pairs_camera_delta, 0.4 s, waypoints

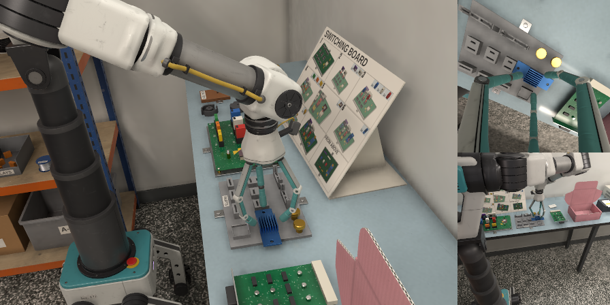R 78 125 877, 9 84 53, 12 52 -84, 56, tips 0 -34 200, 29 17 200, -30 17 199. Base. Camera 616, -9 -84 -53

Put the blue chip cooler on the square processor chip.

position x=+2 y=+17 z=+10 grip=+1 thumb thumb_x=+0 thumb_y=+0 thumb_z=+0 index index_x=+0 index_y=+0 index_z=+0 middle middle_x=+0 middle_y=+0 middle_z=+0 | base forward=+0 left=+0 turn_left=+0.0
